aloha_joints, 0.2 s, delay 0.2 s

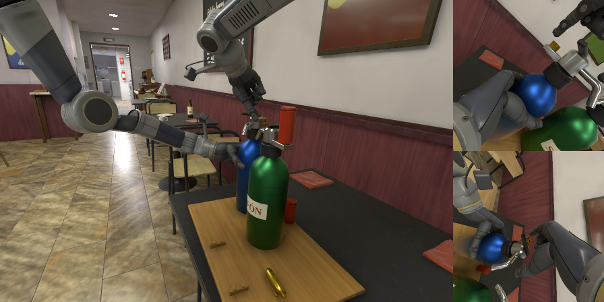R joints 17 85 -106 91 36 -71 49, 559 -44 314, 27 -43 -86, 84 54 0, 62, tips 15 -5 124, 15 99 125, 6 44 74, -10 40 65, -22 40 57. L joints -13 30 19 32 85 -60 -35, 559 -55 173, -18 -96 -21, -98 18 0, 86, tips 14 7 123, 21 -95 125, 4 -94 126, -13 -95 122, -28 -94 107. Torso joints 717. Base. Camera 33 -382 409, 73 61 -32, 65 -76 2
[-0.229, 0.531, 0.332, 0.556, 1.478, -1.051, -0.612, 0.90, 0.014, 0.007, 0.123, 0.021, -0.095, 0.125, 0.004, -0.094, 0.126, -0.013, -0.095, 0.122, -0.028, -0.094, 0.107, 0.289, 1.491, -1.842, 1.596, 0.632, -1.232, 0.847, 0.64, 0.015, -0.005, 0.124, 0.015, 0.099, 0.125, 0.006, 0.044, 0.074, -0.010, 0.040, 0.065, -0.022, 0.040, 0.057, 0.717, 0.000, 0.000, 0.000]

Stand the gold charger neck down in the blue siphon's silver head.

[-0.230, 0.532, 0.331, 0.558, 1.477, -1.050, -0.605, 0.74, 0.012, -0.040, 0.123, 0.021, -0.076, 0.127, 0.004, -0.071, 0.122, -0.011, -0.086, 0.123, -0.027, -0.089, 0.109, 0.306, 1.538, -1.813, 1.624, 0.681, -1.231, 0.806, 0.63, 0.015, -0.005, 0.124, 0.016, 0.098, 0.125, 0.006, 0.044, 0.074, -0.010, 0.040, 0.066, -0.021, 0.039, 0.060, 0.716, 0.000, 0.000, 0.000]
